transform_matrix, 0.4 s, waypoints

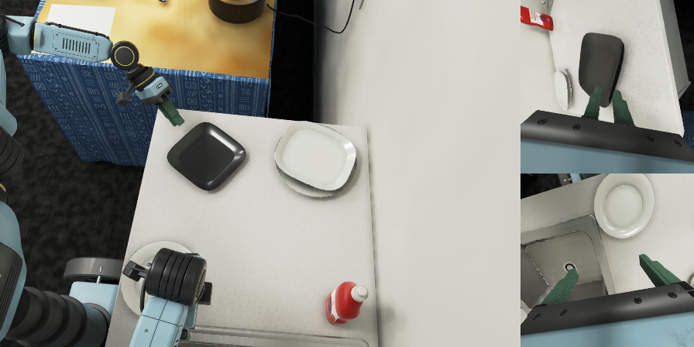R 421 18 1120, 0 0 -100, 0 100 0, 110. L 302 507 975, 62 -42 -67, -55 38 -75, 21. Camera 505 -106 1924, 3 45 -89, 99 7 7
right matrix: -1.000 0.000 0.000 0.421 0.000 1.000 0.000 0.018 0.000 0.000 -1.000 1.120; gripper: 0.110
left matrix: -0.566 -0.549 0.616 0.302 -0.825 0.377 -0.421 0.507 -0.001 -0.746 -0.666 0.975; gripper: 0.021

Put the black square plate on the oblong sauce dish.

right matrix: -1.000 0.000 0.001 0.421 0.000 1.000 0.000 0.018 -0.001 0.000 -1.000 1.120
left matrix: -0.568 -0.550 0.612 0.292 -0.823 0.378 -0.424 0.507 0.002 -0.745 -0.668 0.968
